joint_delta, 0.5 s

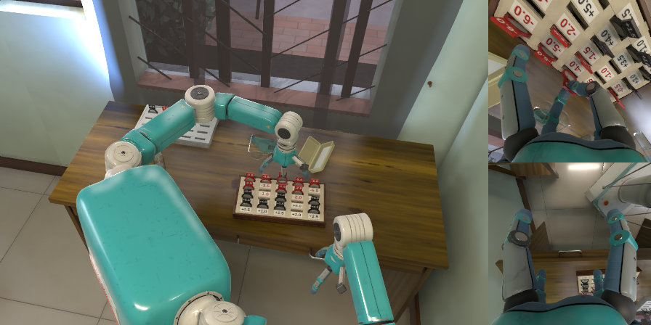R joints 75 71 -42 119 103 -108 -23, 397 -277 181, 0 0 -100, 0 100 0, 126, tips 0 -73 123, 72 0 123, 0 72 123, -72 0 123. L joints 90 41 -72 82 -88 90 -70, 535 140 85, -1 0 -100, -63 -78 0, 0, tips 0 7 123, 75 0 122, 0 -6 123, -76 0 122. Torso joints 303. Base. Camera -80 -592 1197, 35 56 -75, 85 -53 0

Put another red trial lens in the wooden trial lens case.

Ri500500500 L488496494500491488500500t500493496i500500500m500510495r500500500 B500500500
